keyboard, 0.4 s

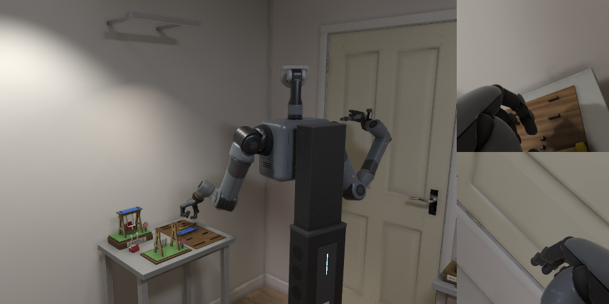R 643 176 2020, -78 -3 63, 62 -20 76, 96, tips 17 -13 122, 29 106 124, 6 107 125, -18 107 121. L -217 728 1936, -3 100 1, 94 3 -35, 7, tips 17 -30 108, 25 -63 109, 6 -44 75, -13 -40 67. Base. Camera 776, 0 18 98, 100 0 0

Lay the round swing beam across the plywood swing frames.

L> f4 w1
